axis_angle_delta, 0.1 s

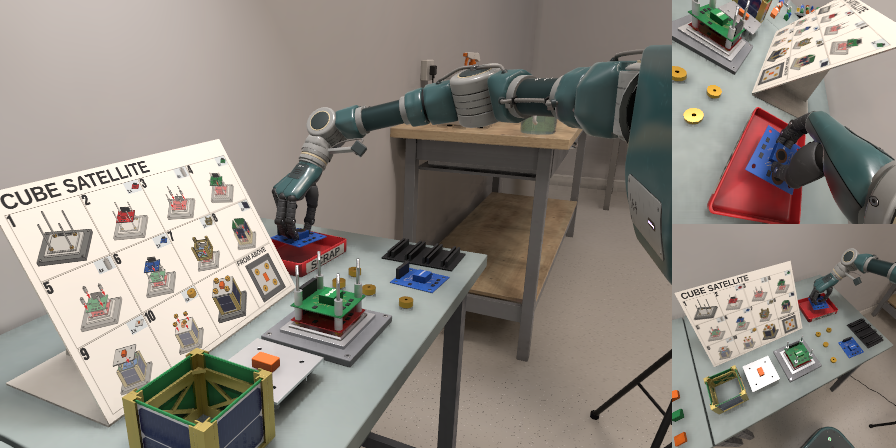R 630 -375 62, 1 0 -100, 43 90 0, 25, tips 15 27 124, 24 67 125, 7 67 125, -10 43 56, -22 41 51. Base. Camera 269 620 420, 26 -91 -31, -96 -27 -1

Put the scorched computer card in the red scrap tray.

position: 0.0 0.0 -0.3; gripper: 1.0; thumb: 0.2 2.2 -0.7; index: -0.1 -1.0 -0.3; middle: -0.1 -1.1 -0.5; ring: 0.0 -0.1 0.0; little: 0.1 0.0 0.1
base: 0.0 0.0 0.0
